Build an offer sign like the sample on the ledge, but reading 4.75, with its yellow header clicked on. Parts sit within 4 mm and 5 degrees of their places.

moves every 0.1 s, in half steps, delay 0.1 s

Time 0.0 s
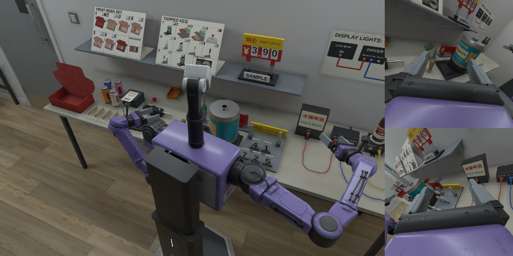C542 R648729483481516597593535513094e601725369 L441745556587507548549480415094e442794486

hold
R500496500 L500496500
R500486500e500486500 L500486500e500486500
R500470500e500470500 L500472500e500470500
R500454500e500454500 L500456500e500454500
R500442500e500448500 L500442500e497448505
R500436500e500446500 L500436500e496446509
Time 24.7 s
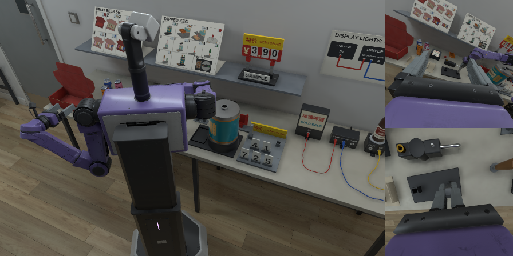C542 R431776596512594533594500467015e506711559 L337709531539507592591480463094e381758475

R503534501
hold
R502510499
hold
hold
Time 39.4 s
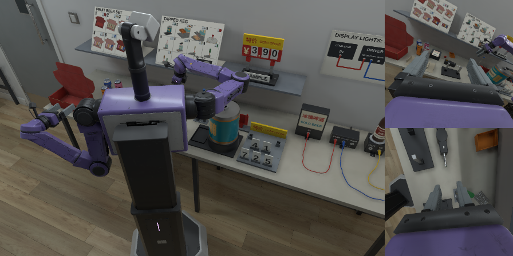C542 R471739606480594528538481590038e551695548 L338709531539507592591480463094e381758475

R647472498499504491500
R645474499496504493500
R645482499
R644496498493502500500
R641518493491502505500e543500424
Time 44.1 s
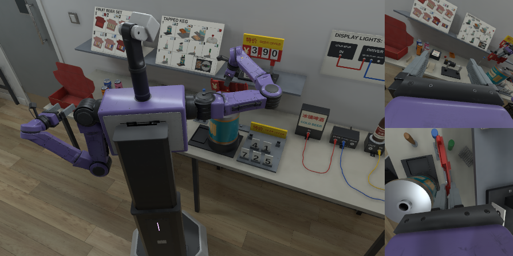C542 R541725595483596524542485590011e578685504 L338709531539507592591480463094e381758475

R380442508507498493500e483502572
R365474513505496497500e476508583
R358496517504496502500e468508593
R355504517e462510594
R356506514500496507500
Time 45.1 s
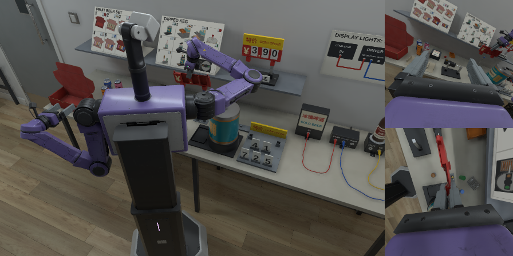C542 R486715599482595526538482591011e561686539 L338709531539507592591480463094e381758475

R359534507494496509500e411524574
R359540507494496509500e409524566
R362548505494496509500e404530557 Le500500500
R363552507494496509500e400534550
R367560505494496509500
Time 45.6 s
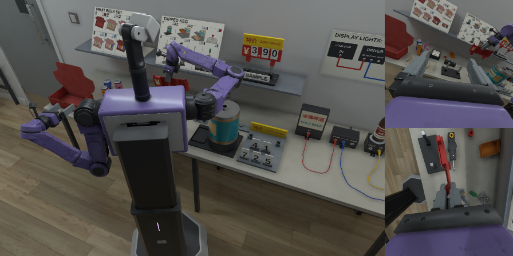C542 R455722601476595521537489592011e542691554 L338709531539507592591479463094e381759476

R371566505493496507500
R373570503493496507500
R376574504494496506500
R383582504494498506500
R393586505495498508500
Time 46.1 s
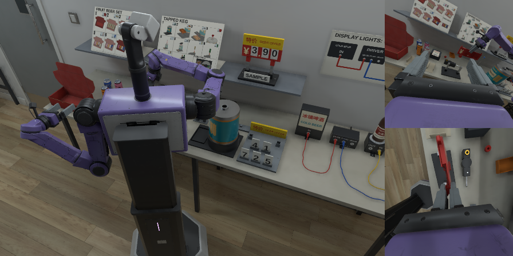C542 R428736601471595514534496594011e520698562 L338709531539507592591480463094e381758475

R422584503
R452572502e454544491
R479548501
hold
R501508502500498500500
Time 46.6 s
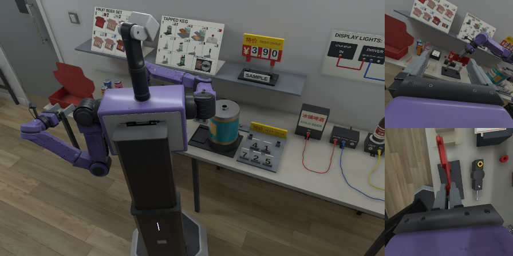C542 R412752602468594512534500594011e506707561 L337709531539507592591479463094e381758475

hold
hold
hold
R499506498500502500500
R499512498
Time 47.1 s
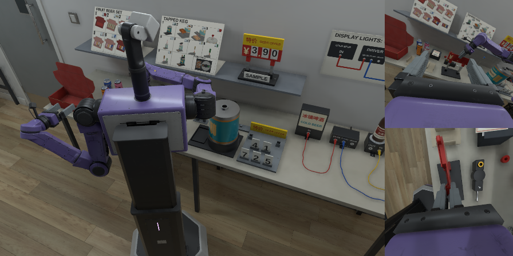C542 R412753602468594511533500594011e505707561 L337709531539507592591479463094e381758475

R499520498
R499526498
R500532500
R500534500
R500530500
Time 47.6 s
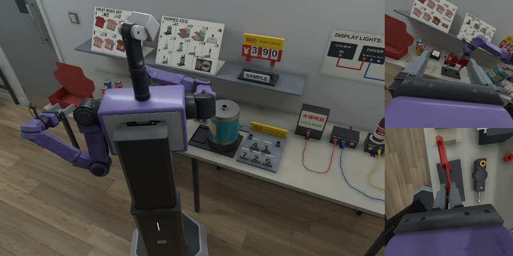C542 R411758602468594512534500594011e505709560 L337709531539507592591479463094e381758475

R500524500
hold
hold
hold
R502500499
hold
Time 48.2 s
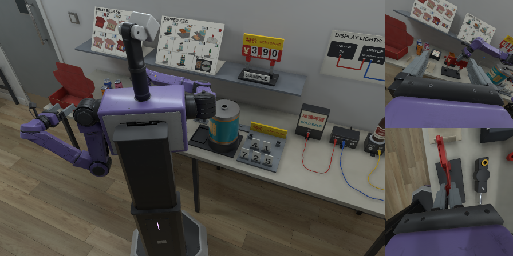C542 R411762602468594512534500594011e505711559 L338709531539507592591480463094e381758475

hold
R500500500
R500500500500500500517
hold
hold
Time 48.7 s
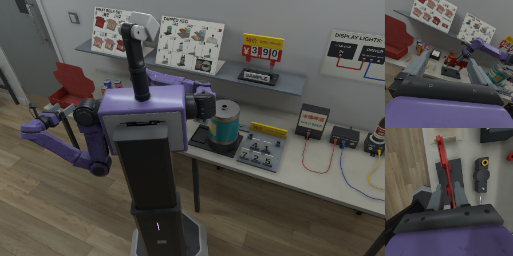C542 R411762602468594512534500594028e505712559 L338709531539507592591480463094e381758475

hold
R502494499
R506464499
R520432497
R556418491503502498500
R594426484504502495500
R623444478506502494500e616478489
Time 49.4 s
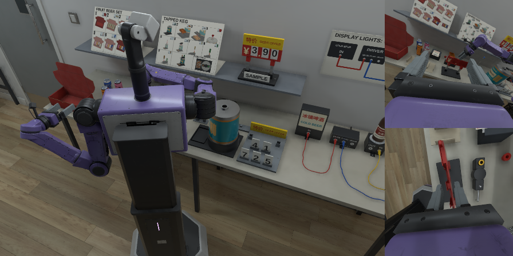C542 R414753601468594513534499594028e509707561 L337709531539507592591479463094e381758475

R635456475506502494503e623482478
R640464475506504494500e621486467
R641468476505504492500
R640472475505504492500
R642472475504502491500
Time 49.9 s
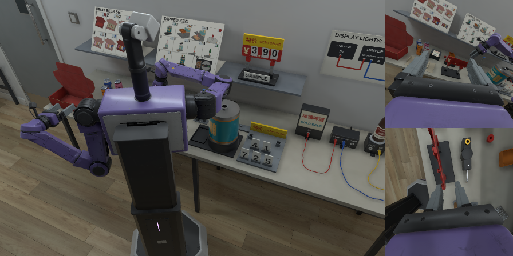C542 R442743597472594518536493593031e534703556 L338709531539507592591480463094e381758475

R641474474504502491500
R644474474504502491500
R641478474504504491500e597474414
R644478474504504491500e589476405
R644480474503504489500
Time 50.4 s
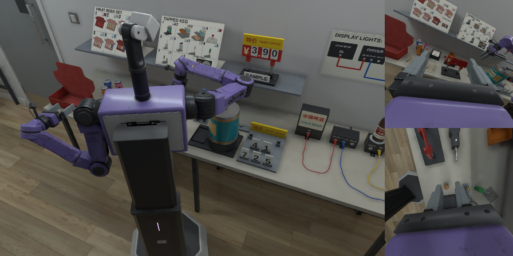C542 R471737592477595523537487592031e558697542 L338709531539507592591480463094e381758475

R644480474503502489500
R644482474503502489500
R643482473503502489500
R643484468503504489500
R642486464501504490500
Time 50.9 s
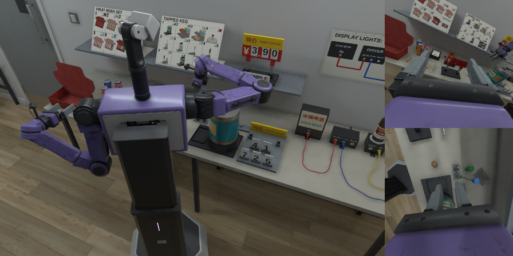C542 R501733587484595526538482591031e574690519 L338709531539507592591480463094e382757475

R643488461500504493500
R641490458499502494500
R639492451499502494500
R634492447499502494500
R633496441498504497500e486472386
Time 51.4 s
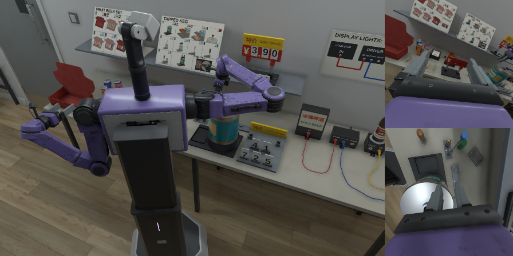C542 R531730579490596527539479590031e579682492 L338709531539507592591480463094e382757475

R629500439e479472393
R626514434496502500500e474470401
R619528431495502503500
R607548426493502507500
R594566423492500510500
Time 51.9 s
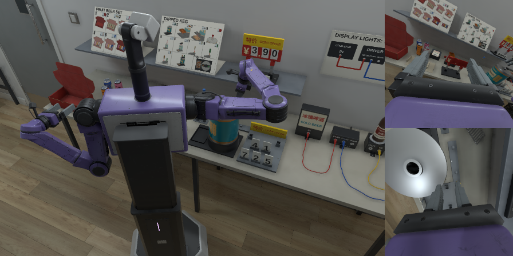C542 R558732566491596526540480589031e575677469 L338709531539507592591480463094e381758475

R576586422492500514500
R560600425492500517500
R543612429491500520500
R533620435491498520500e501512497
R528624438491498520500e507514512
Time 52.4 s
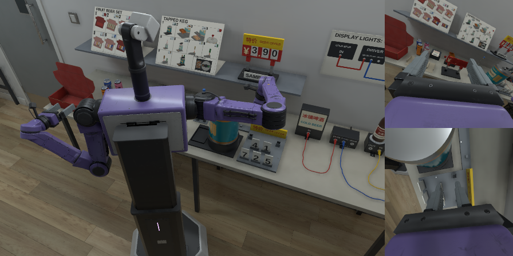C542 R575750551481596520542490590031e571677459 L338709531539507592591480463094e381758475

R523622446492500517500e512518519
R517606459493500511500e513518525
R509584473
R505552485497500502500
hold
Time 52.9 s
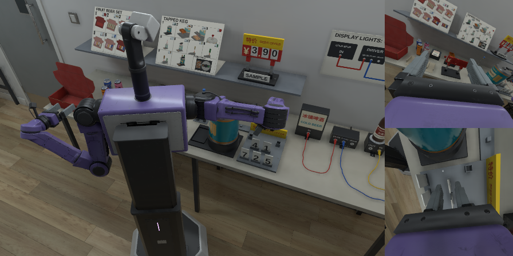C542 R579774540469594515542499591031e573680463 L338709531539507592591480463094e381758475

R500506500500500500500
hold
hold
hold
R498522501
R498542501
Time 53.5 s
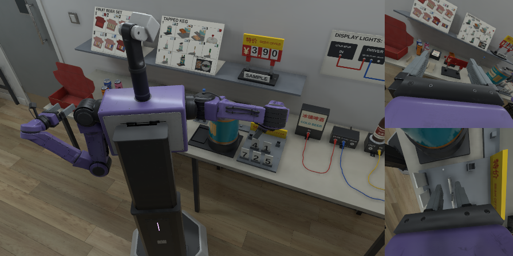C542 R580777540469594514542500591031e574681464 L338709531539507592591480463094e381758475

R499556503
R499552503
R501534502
hold
hold
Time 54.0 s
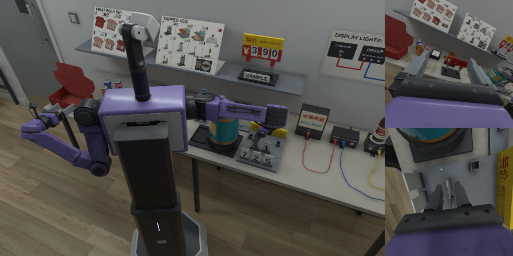C542 R579787540469594514542500591031e576684468 L338709531539507592591480463094e381758475

R500500500500500500469
hold
R500500500
hold
R500496500
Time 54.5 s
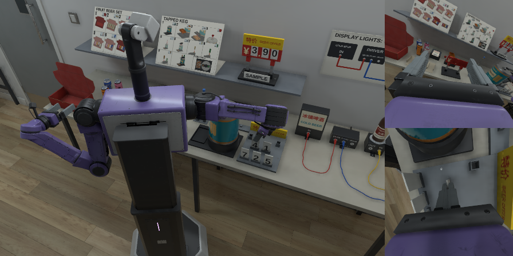C542 R579787540469594514542500591003e576685469 L338709531539507592591480463094e381758475

R500476500
R498452501
R498432504
R496426509502500499500
R493424523502500496500
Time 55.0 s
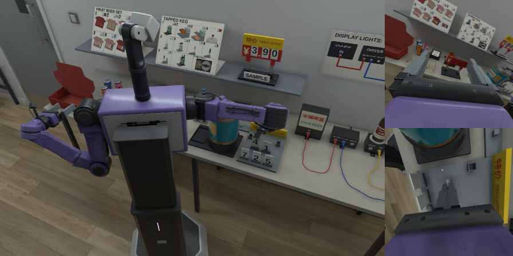C542 R579779540469594514542500591003e575683466 L338709531539507592591480463094e381758476

R489422540503500493500e496480493
R482420558504500491500
R478418570504502488500
R475416581506502487500
R472414588507502484500
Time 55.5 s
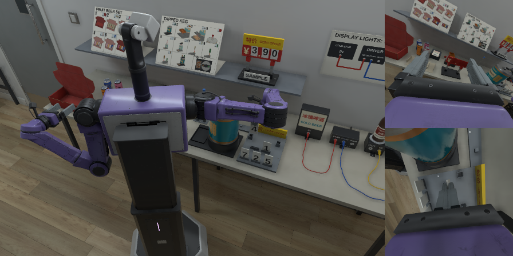C542 R576762550475595517542495591003e574679464 L338709531539507592591480463094e381758475

R468414593508500483500
R460414595508500483500
R449414593508500486500
R434414588506500487500
R422420579505500490500
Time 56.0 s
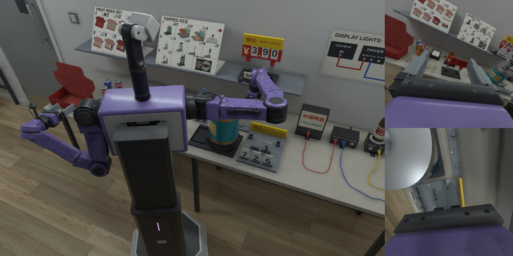C542 R568744570486597522541485590003e577680473 L338709531539507592591480463094e381758475

R409424570506500491500
R399432560506500494500
R388436551505498497500
R380444541503498498500
R376450535503498501500
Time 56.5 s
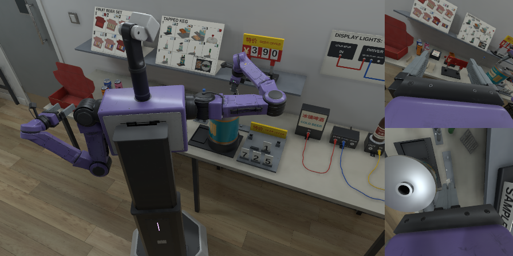C542 R547729583491596525540480589003e579683489 L338709531539507592591480463094e381758475

R371456531503498501500
R369462527502498503500
R368468526
R365474525500496504500e470514608 Le500498500
R364482523500496507500
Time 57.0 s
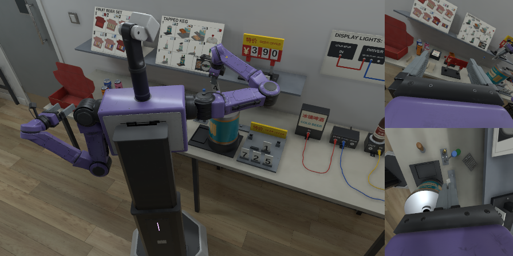C542 R520720589490596526539479590003e577685508 L338709531539507592591480463094e381758475

R361490523500496507500
R361498523499498510500
R360504521499496510500
R362512520499496510500
R361516518497496511500e423522592
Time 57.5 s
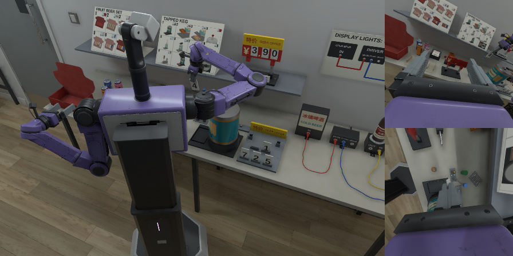C542 R490719594484596525538482591003e567688532 L338709531539507592591480463094e381758475

R362518517497496511500
R362520517496496509500
R361518518496496509500
R361518518496496509500
R362516520495498510500e396518560
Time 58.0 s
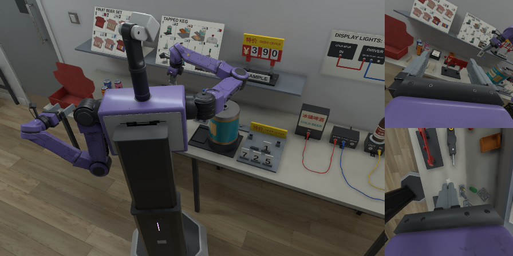C542 R461722597478595521536488592003e549691550 L338709531539507592591480463094e381758476

R363516519495498508500e387520553
R363516519495496508500e385514546
R363514519495496508500e382506538
R362516520495496508500e377506529
R364520520495498508500
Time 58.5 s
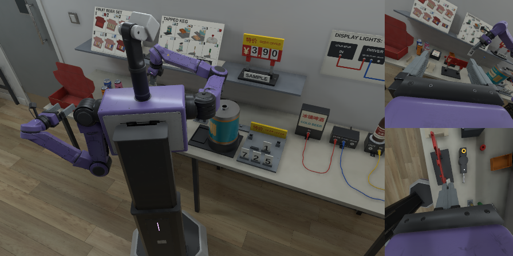C542 R432726601472595516535494594003e525694561 L338709531539507592591480463094e381758475

R368530518494498506500
R378540519495498508500
R408550515496498505500
R443552510499498506500
R475540506
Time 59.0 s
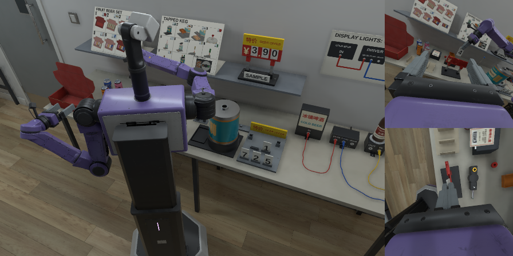C542 R406733604469594511533500594003e500695563 L337709531539507592591479463094e381758476

hold
hold
hold
hold
R501508502499500498500
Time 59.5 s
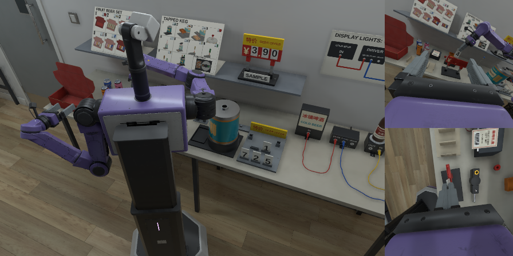C542 R404737604467594511533500594003e497698562 L338709531539507592591480463094e381758476

R501516502
R503524501
R501530502
R501542502
R500556500
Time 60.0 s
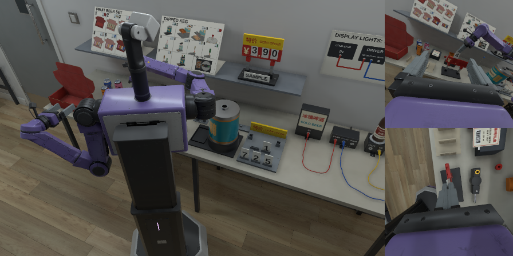C542 R404741605468594511533500594003e497699562 L338709531539507592591480463094e381758475

R500566500
R502568499
R502556499
R502540499
R500520500
